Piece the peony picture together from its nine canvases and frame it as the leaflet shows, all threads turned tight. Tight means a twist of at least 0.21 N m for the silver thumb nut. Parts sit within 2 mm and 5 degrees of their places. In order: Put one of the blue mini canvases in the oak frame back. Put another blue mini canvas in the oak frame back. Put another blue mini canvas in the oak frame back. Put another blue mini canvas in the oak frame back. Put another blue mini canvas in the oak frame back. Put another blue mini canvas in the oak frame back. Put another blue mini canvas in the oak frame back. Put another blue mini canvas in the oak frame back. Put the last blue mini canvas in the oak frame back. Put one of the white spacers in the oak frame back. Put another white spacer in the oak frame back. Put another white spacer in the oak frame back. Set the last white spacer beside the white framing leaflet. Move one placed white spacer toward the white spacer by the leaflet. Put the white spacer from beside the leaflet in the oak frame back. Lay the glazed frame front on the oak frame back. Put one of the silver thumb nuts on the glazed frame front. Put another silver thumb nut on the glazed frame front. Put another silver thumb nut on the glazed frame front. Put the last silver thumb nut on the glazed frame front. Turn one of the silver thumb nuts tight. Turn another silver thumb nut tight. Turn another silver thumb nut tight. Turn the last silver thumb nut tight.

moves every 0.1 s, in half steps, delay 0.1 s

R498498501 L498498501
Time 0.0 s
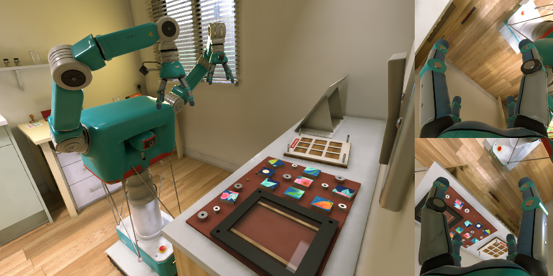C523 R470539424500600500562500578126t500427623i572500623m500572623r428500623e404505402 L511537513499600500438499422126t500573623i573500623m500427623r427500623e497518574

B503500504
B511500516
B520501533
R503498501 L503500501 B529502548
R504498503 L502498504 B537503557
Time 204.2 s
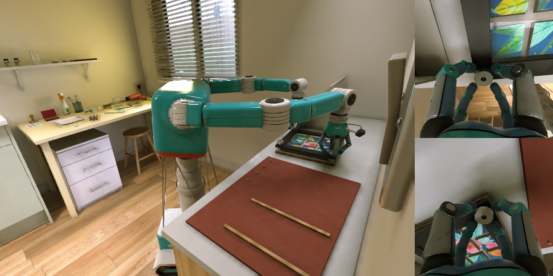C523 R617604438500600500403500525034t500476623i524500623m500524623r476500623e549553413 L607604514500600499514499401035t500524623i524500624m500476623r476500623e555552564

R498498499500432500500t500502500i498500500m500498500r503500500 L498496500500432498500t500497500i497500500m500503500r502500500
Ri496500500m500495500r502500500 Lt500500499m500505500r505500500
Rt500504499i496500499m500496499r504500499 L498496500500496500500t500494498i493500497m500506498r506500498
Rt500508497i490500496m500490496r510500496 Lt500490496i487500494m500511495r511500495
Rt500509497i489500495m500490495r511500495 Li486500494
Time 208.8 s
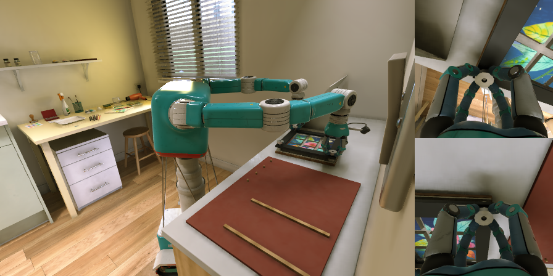C523 R617605437500600500401500484024t500481622i519500622m500519622r481500622e549554413 L607605514500600500552500414024t500519622i518500622m500482622r481500622e554553563

R498496500500614500500t500505498i489500495m500490495 L498496500500614500500t500494498i491500496m500508497r508500497
R498496500500616500500t500506498i487500495m500489495r511500495 L498496500500616500500
R498496500500616500500t500505498i489500495m500491496r509500496 L498496499500618502500
R498496500500616500500t500504498i490500496e500496500 L498496500500616502500m500508496
R498496500500616502500 L498496500500616500500i490500495m500509496r509500496
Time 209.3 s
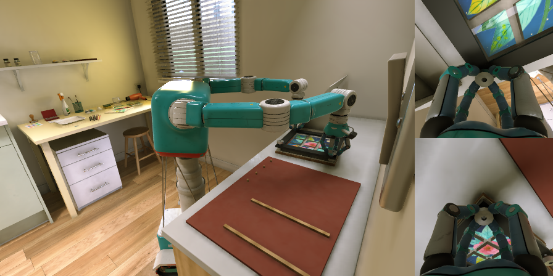C523 R617605437500600500435500576024t500481622i519500623m500518622r482500622e549554413 L608605514500600500455500411024t500520623i519500622m500482622r481500622e554552563

R498494500500616502500 L498496500500616500500
R498496500500616500500 L498496500500616500500t500492496i488500494m500511495r511500495
R498496500500616500500t500504499i492500497m500494497r506500497e500496502 L496496501500616500500t500494497i491500496m500508496r508500496
R498494500500616500500t500501500i497500499m500498499r502500499 L496496501500616500500t500498499i497500499m500503499r503500499
R498494500500608500500t500499500i501500500m500501500r499500500 L498496500500608500500t500501500i501500500m500499500r499500500
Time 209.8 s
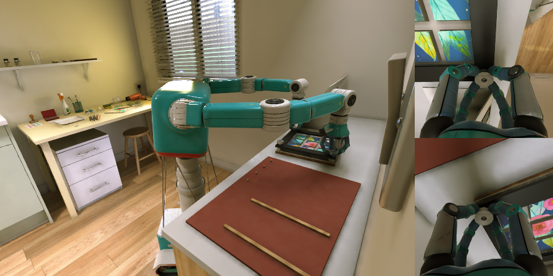C523 R617605437500600500538500593024t500481622i519500623m500518622r481500622e549553413 L608605514500600500400500500024t500519622i519500622m500482622r481500622e554552563

R498496500500568500500t500498500i502500500m500502500r498500500 L498496500500568500500t500503500i502500500m500498500r498500500
R498496500500516500500t500497500i504500500m500503500r497500500 L498496500500516500500t500504500i503500500m500497500r496500500
R498496500500456500500t500497500m500503500 L498496500500456500500i503500500m500497500
R498496500500408500500t500499500 L498496500500408498500
R498498500500388500500t500498500i503500500m500503500r497500500 L498496500500388498500t500502500i502500500m500497500r498500500
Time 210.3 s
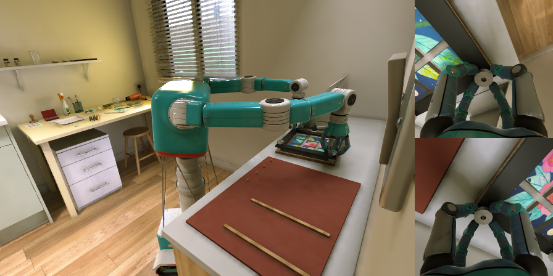C523 R617605438500600500569500573030t500477622i522500623m500521622r478500622e549553414 L607605514499600500407499536031t500523622i522500622m500479622r478500622e554552563

R498498499500384498500m500503501r497500501e501496498 L498498500500384500500i502500501r498500501
R498496499500384498500t500498501i502500500m500503501 L498496500500384500500t500501501i502500501m500497501r498500501
R498494500500384500500r498500501 L498496500500384500500t500501501r498500501
R498498500500384500500 L498498500500384500500i501500500
R500498500500384500500 L498498499500384500500i501500500m500499500
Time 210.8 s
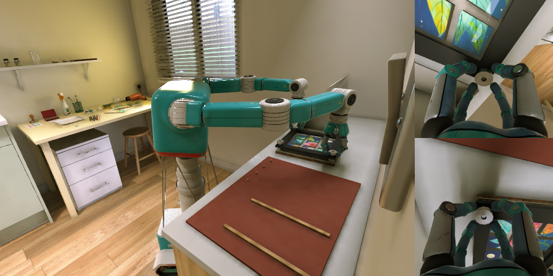C523 R617605438500600500468500595036t500475623i525500623m500525623r475500623e549553413 L607604514500600500425500434037t500525623i525500623m500475623r475500623e554552563

R498496499500384498500e501496498 L498496499500384500500
R498496500500384498500t500505500i496500500m500496500r504500500 L498496500500384498500t500495500i496500500m500505500r504500500
R498496500500384500500t500506500i489500500m500490500r511500500 L498498500500384498500t500491500i491500500m500509500r509500500
R498498500500392500500i490500500m500490500r508500500 L498496500500392500500t500496498i494500498m500506498r506500498
R498498500500434500500t500506500i495500500m500495500 L498498500500432500500t500497500i497500500m500503500r503500500
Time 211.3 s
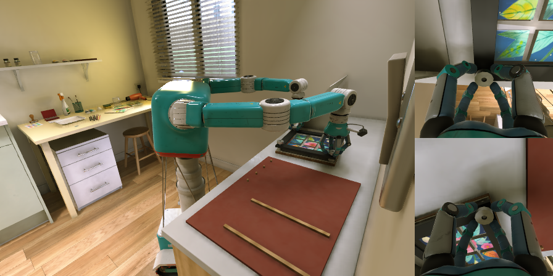C523 R617605438500600500401500514031t500478623i522500623m500522623r478500623e549553413 L607605514500600500525500403030t500522623i522500623m500478623r478500623e554552563

R500498500500476500500 Lt500498499i498500499m500502499r502500499
R500498500t500505497i492500496m500492496r509500496 Lt500493498i492500497m500508497r508500497
Rt500508495i485500493m500485493r515500493 Lt500489496i485500494m500515494r515500494
R498498500500508500500t500511494i481500490m500481490r519500490 L498496500500508500500t500487494i483500492m500517492r517500492
R498496500500550500500t500509496i484500493m500484493r515500493e500494500 L498496500500548500500
